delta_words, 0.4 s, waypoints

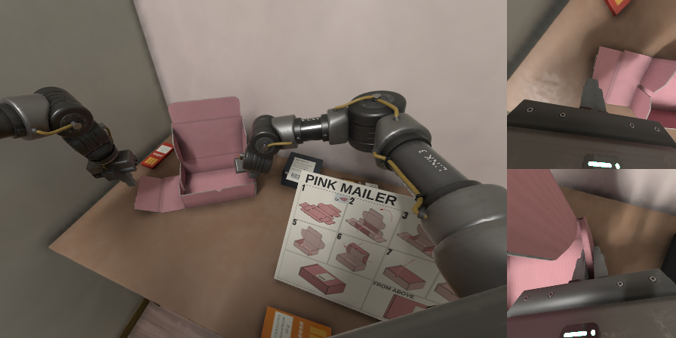R -18 547 543, -14 77 62, 98 0 22, 9. L -391 508 438, 4 99 16, 97 -7 21, 0. Base. Camera 594, 0 72 70, 100 0 0

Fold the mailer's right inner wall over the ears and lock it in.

R right 10 down 10 away 5 tipaway 2 cw 1 close 9 L left 19 down 12 away 22 cw 1 open 1 B500500500
